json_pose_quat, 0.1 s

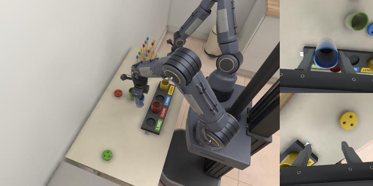R 346 -302 99, 0 1 -100, -59 -81 0, 70. L 451 62 160, 1 0 -100, 0 -100 0, 54. Base. Camera 252 635 1023, 19 -56 -80, -94 -35 2
{"right": {"position": [0.346, -0.302, 0.099], "rotation": [0.002, -0.951, 0.308, 0.002], "gripper": 0.070}, "left": {"position": [0.451, 0.062, 0.160], "rotation": [0.002, -1.000, -0.001, -0.003], "gripper": 0.054}, "base": [0.000, 0.000, 0.000]}

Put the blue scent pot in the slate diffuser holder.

{"right": {"position": [0.344, -0.332, 0.087], "rotation": [0.003, -0.934, 0.357, 0.002]}, "left": {"position": [0.420, 0.015, 0.169], "rotation": [0.000, -1.000, 0.000, -0.002], "gripper": 0.049}}
